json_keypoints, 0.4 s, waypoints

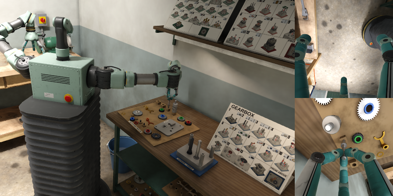R 462 -564 115, 0 0 -100, 15 99 0, 4, tips 0 -10 146, 9 5 146, -9 5 146. L 460 450 321, 0 0 -100, 0 -100 0, 142, tips 0 82 147, 71 -41 147, -71 -41 147. Base. Camera -1061 -569 842, 89 10 -44, 15 -98 9
{"right": {"points": [461.8, -564.0, 234.7, 460.1, -575.8, 114.7, 463.7, -551.9, 114.7], "thumb": [0.0, -10.0, 146.0], "index": [8.6, 5.0, 146.2], "middle": [-9.1, 4.8, 145.9]}, "left": {"points": [460.2, 449.7, 440.8, 460.0, 368.6, 320.8, 460.0, 530.7, 320.8], "thumb": [0.0, 82.0, 146.6], "index": [71.1, -41.0, 146.5], "middle": [-71.1, -41.0, 146.5]}, "base": [0.0, 0.0, 0.000]}

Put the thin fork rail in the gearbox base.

{"right": {"points": [433.1, -558.3, 281.4, 431.7, -568.0, 161.4, 434.7, -548.2, 161.5], "thumb": [0.0, 2.1, 139.8], "index": [-6.5, -3.9, 136.2], "middle": [6.1, -3.4, 135.9]}, "left": {"points": [460.2, 449.8, 440.8, 460.1, 368.7, 320.8, 460.1, 530.8, 320.7]}, "base": [-0.1, -0.1, 0.000]}
